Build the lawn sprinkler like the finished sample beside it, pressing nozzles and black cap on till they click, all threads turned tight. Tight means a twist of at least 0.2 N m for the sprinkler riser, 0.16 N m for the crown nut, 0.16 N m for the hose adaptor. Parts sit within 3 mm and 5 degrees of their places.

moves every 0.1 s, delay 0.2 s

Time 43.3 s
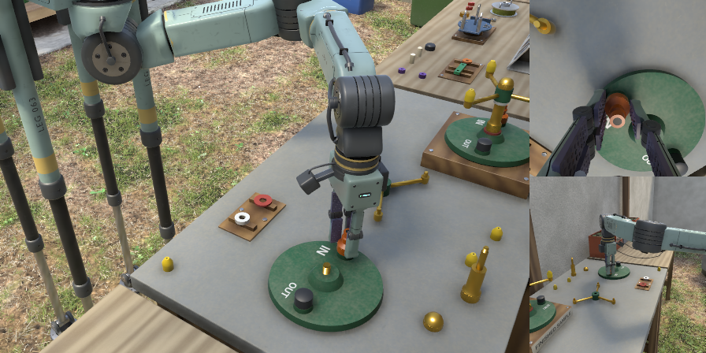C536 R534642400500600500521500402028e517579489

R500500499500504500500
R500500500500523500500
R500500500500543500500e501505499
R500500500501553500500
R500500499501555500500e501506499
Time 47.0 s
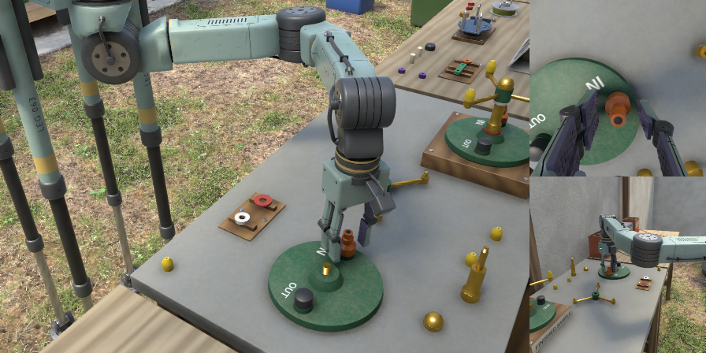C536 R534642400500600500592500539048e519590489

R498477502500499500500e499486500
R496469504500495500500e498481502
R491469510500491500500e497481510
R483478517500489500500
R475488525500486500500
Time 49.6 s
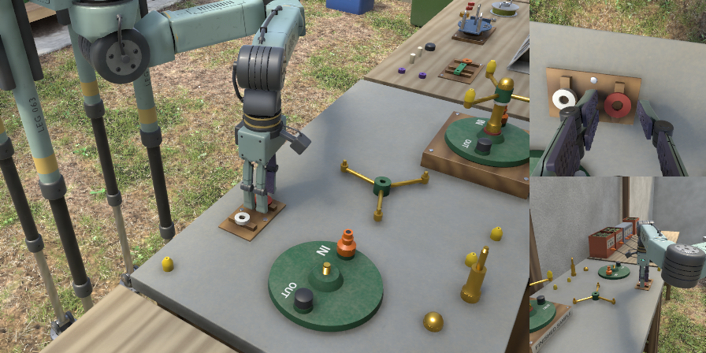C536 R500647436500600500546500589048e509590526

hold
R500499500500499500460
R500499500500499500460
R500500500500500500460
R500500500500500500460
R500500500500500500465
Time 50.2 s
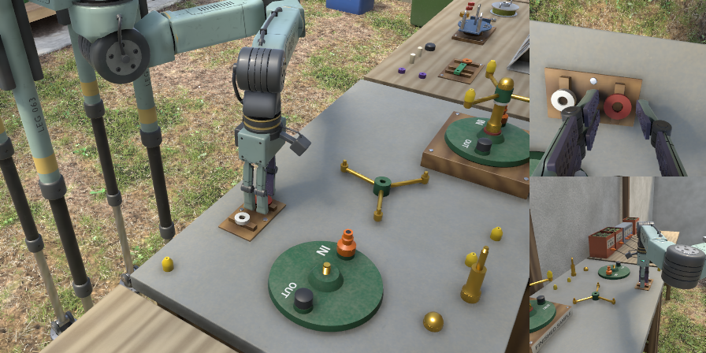C536 R500647436500600500545500589042e509590526

hold
hold
hold
R500499500
R500493500e500492499
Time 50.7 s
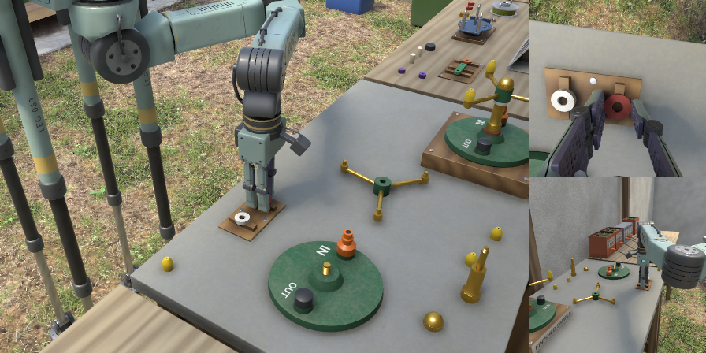C536 R500647436500600500545500589032e509590526

R501485498500497500500
R504478491500490500500
R509476482500482500500
R515477471500473500500e510480470
R519480463500466500500e511479462
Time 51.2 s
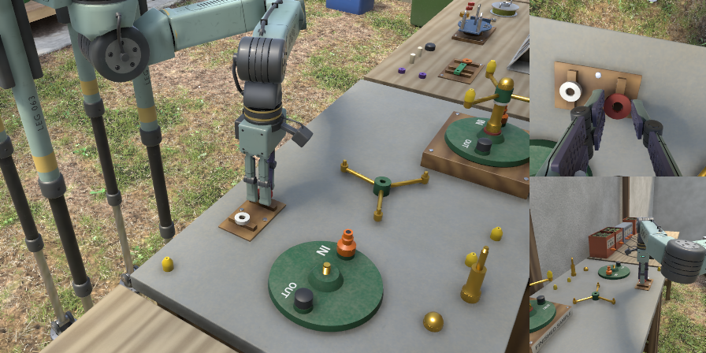C536 R501641435500600500539500592031e509586525

R520485459500461500500e510481460
R521488458499459500500e507481460
R522491457499458499500
R522493456500457499500
R522496456500459499500e503491457
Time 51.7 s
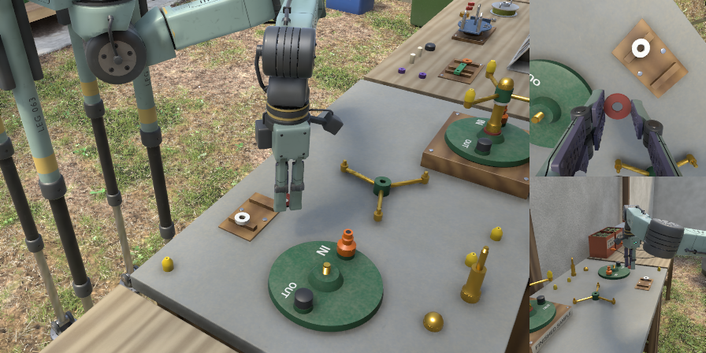C536 R511631415499600501475499597031e515576505

R521499459499464499500e501493460
R519501464499472499500e500497465
R516504469499479499500e499500470
R510508481499488499500
R505509493499495499500
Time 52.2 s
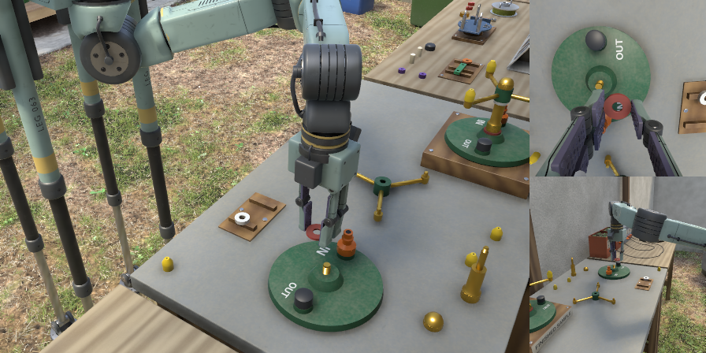C536 R522629392499600501419499558031e516571482

R502506498
R500502500500500500500
hold
hold
R500507501
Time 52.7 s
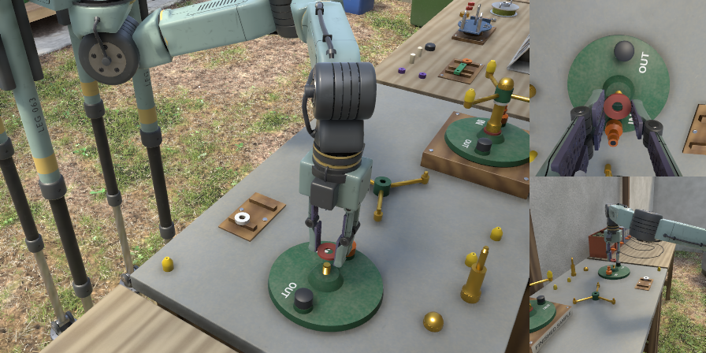C536 R524632387500600500412500548031e516573477

R500514502
R500516501
R500513501
R500511500
R500510500
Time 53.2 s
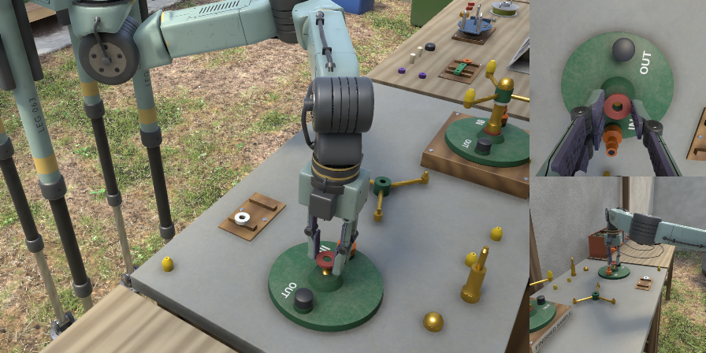C536 R524637387500600500412500548031e516575477

R500511500e501503499
R500511500e501503500
R500507500e500501500
hold
hold
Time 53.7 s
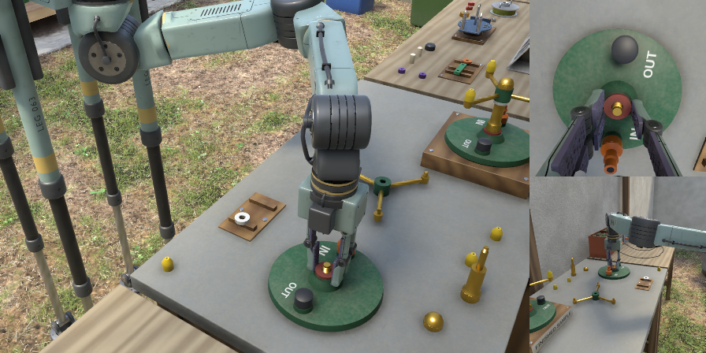C536 R524643387500600500412500548031e517578477

hold
R500502500500500500511
hold
hold
hold
R500500500
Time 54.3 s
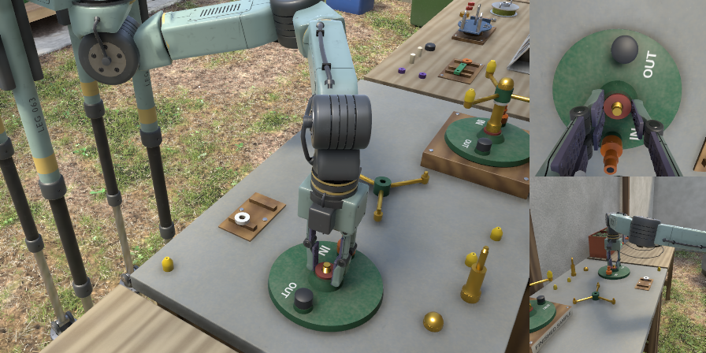C536 R524643387500600500412500548035e517578477

R500490500
R500481500
R500473500
R500470500
R500475500e497487498
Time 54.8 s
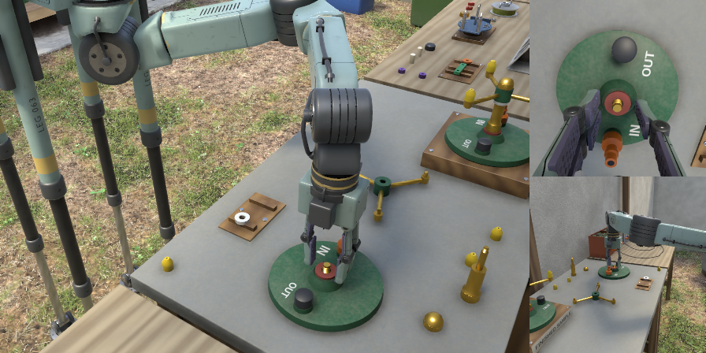C536 R524639387500600500412500548043e517576478

R500484500e497489499
R500492500
hold
hold
hold
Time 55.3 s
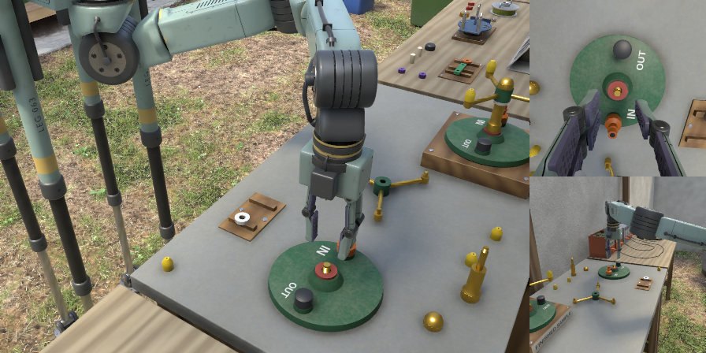C536 R524628387500600500412500548043e515571477

hold
B502502500
B506509500
B512518500
B518526500
B522532500
B523534500
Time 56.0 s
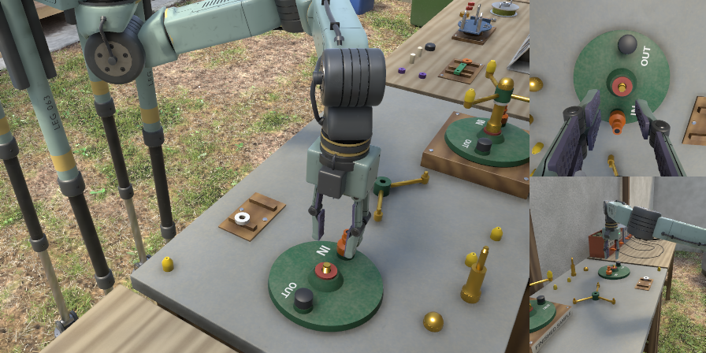C536 R528628388500600500412500548043e520571478

B523534500
B520530500
B515523500
B510514500
hold
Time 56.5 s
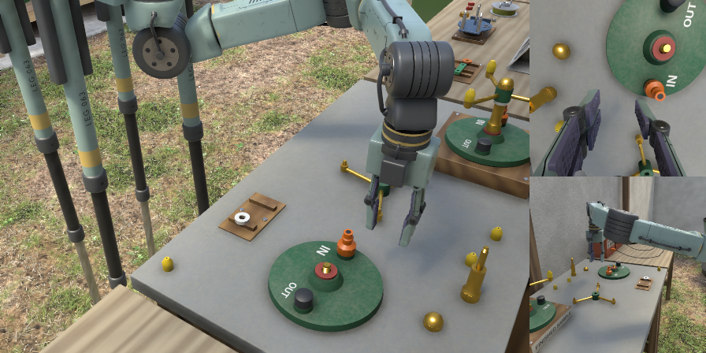C536 R550628394500600500412500548043e540571484

hold
hold
hold
hold
hold
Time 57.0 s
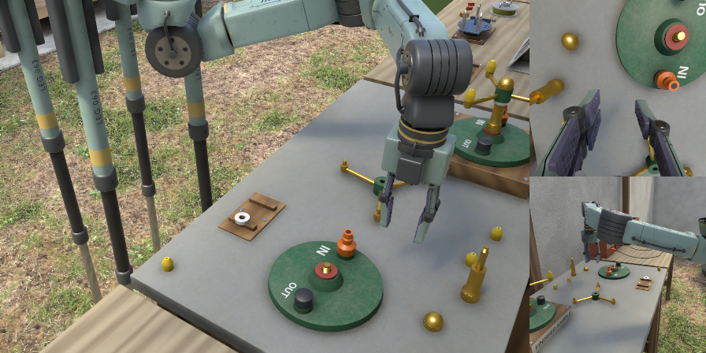C536 R553628395500600500412500548043e544571485

hold
R505494498500493500500
R510487494500484500500
R516482490500472500500
R521481488500462500500e494488483
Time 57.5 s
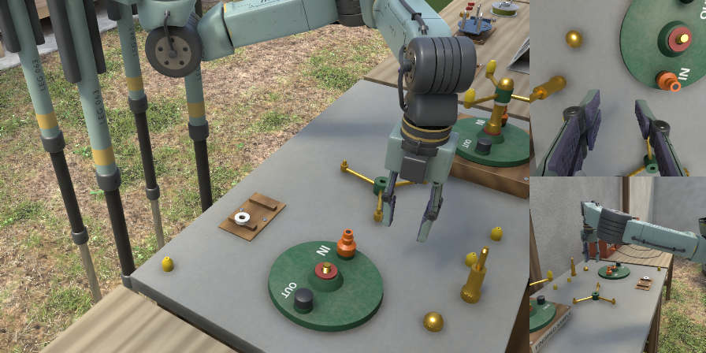C536 R555626395500600500409500542043e544570485

R523484488500458500500e493487481
R524487486500457499500e493492478
R526491485500456499500e494498475
R527496485500457500500e493500475
R527501485499462500500
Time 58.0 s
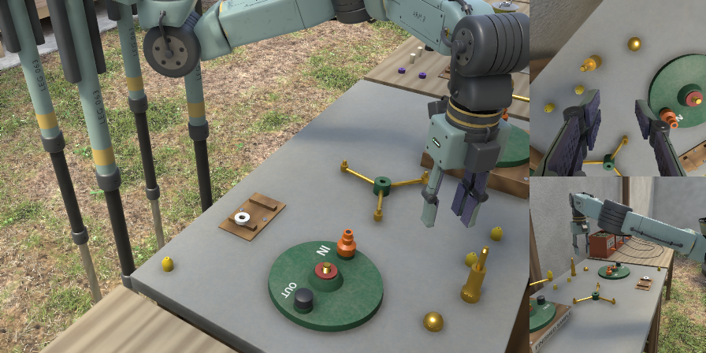C536 R567618388500600501405500470043e541565475

R524505487500469499500
R515509492500481499500
R508510495500491499500
R504507498500497499500
hold
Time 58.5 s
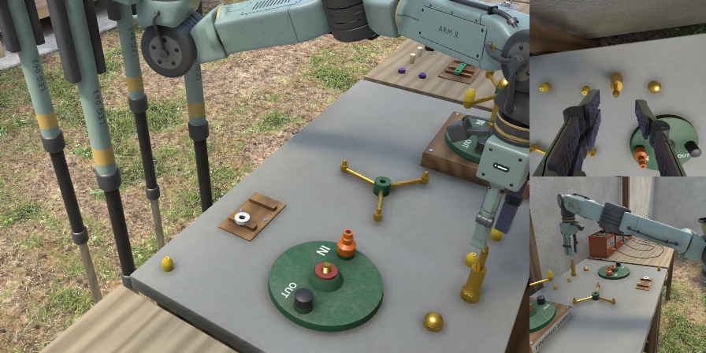C536 R578619381499600500435500424043e538568462

R499500500
hold
R500501500
R500510501
R500521501
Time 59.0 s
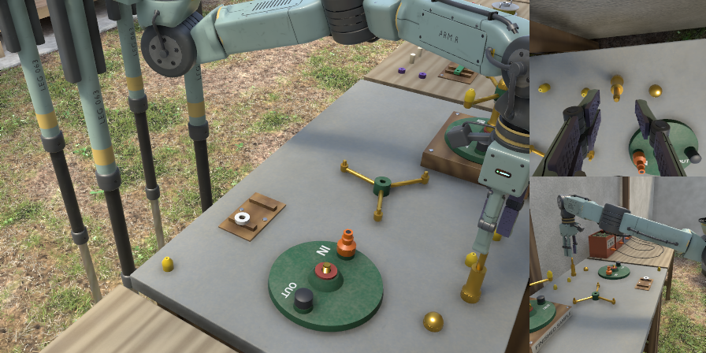C536 R579621381500600500437500423043e538569461

R501535501e505512507
R501543500e505514505
R500545500
R500540499
R500530500
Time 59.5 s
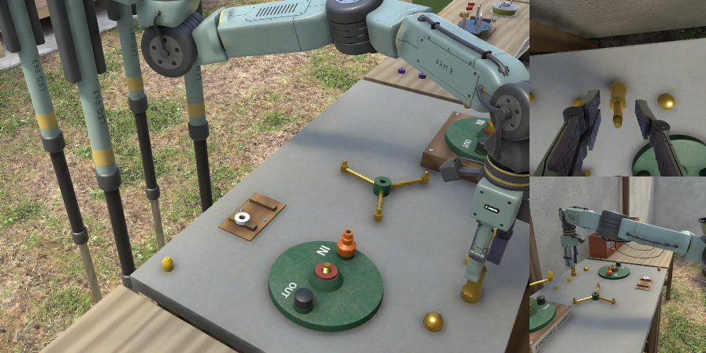C536 R579637381500600501437500423043e540574463

R500518500
R500508500
hold
R500500500
hold
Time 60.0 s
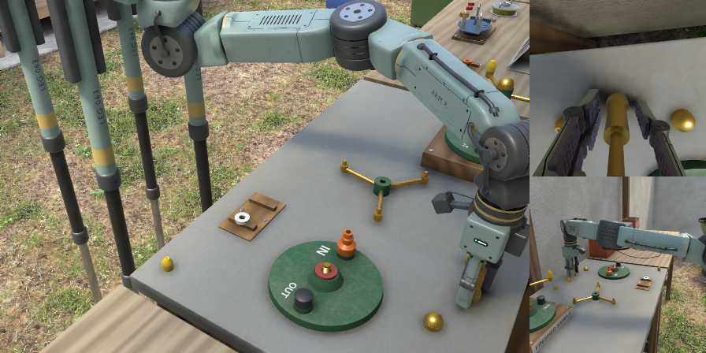C536 R579649381500600501437500423043e542582463

R500500500499500500460
R500500500499500500460
R500500500500500500460
hold
hold
hold
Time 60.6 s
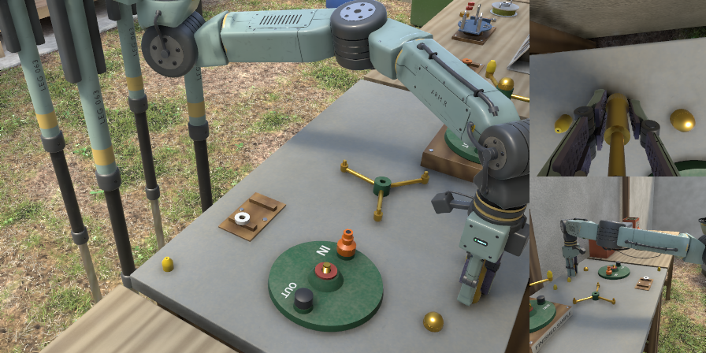C536 R579649381500600500437500423026e542582464

hold
hold
R500499500500499500500
R499492500500498500500
R497484500500496500500
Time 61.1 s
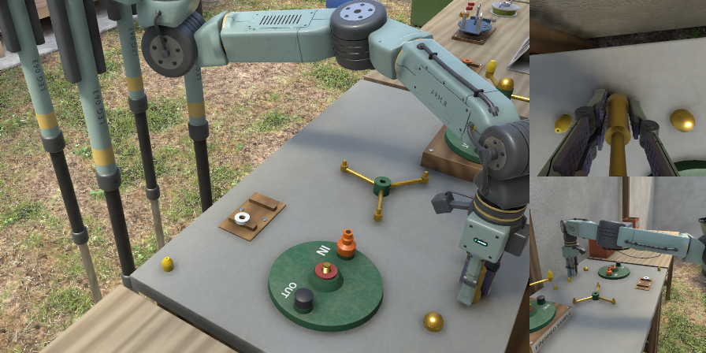C536 R579649381500600500437500423025e542582464

R488477502500489500500e498481507
R478474503500479500500
R467474503500470500500
R459478504500464501500
R454482504500460501500
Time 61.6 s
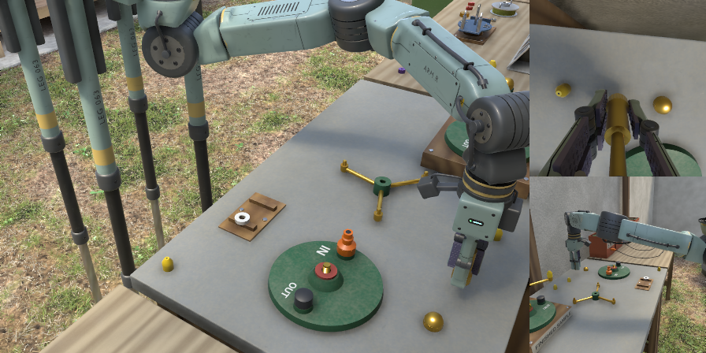C536 R572638382501600500457500410025e542575467

R454485504500458501500e499487512
R454488504500457501500e501496510
R453491504500457501500e503504508
R452493504500459501500e502503505
R453495504500463501500e498493502
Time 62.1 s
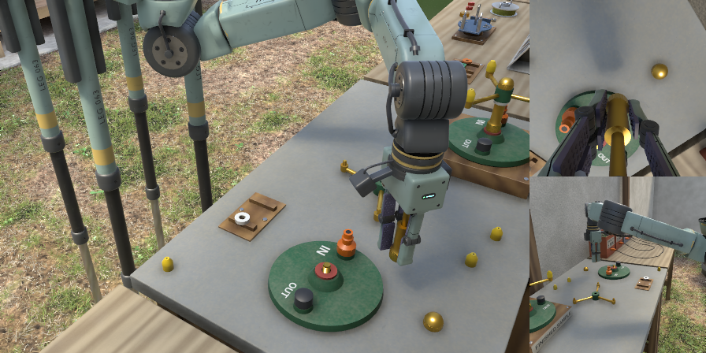C536 R547630385501600500532499405025e541566475

R458498504500470501500e496489500
R465501503500478501500e496490499
R479505501500487501500
R490507500500494501500
R497505500
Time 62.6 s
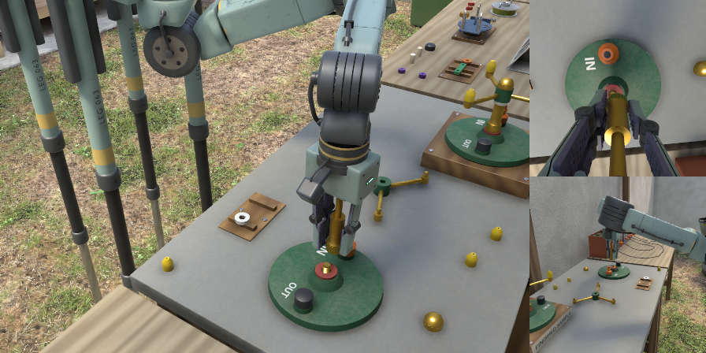C536 R525629387501600500578499437025e540563476

hold
hold
hold
R501506499
R501511499
R501513499
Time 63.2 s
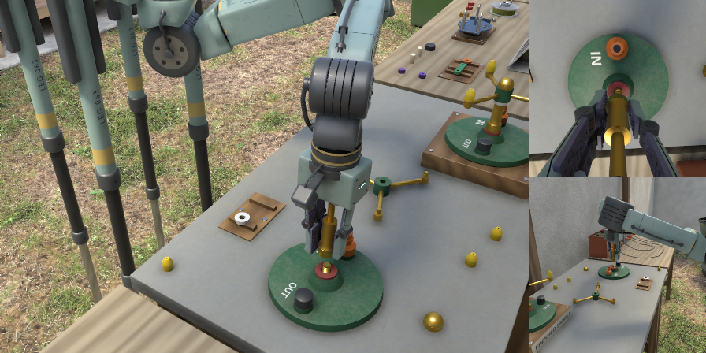C536 R524631387500600500579500439025e540563476

R501512500
R500510500
R500508500
R500507500
R500506500500503500500
